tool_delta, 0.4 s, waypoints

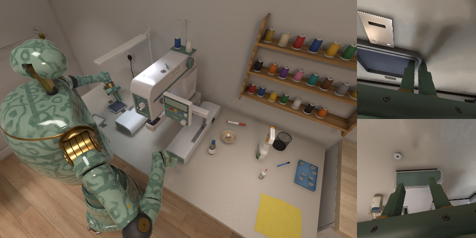R -56 892 502, 14 88 46, -95 0 31, 44. L -493 997 1127, 44 82 -36, 64 0 77, 9. Base. Camera 1014, -1 74 67, 100 1 0

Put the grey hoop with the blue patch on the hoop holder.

R500500500 L382525428499499496492 B500500500
